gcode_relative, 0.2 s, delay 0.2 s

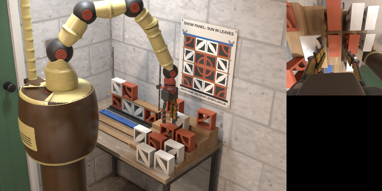R 547 -253 204, 0 0 -100, -99 -10 0, 69. Base. Camera -917 -1638 1255, 61 67 -41, 74 -67 1

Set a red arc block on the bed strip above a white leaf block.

G91 G1 X-1.0 Y-0.2 Z-11.6
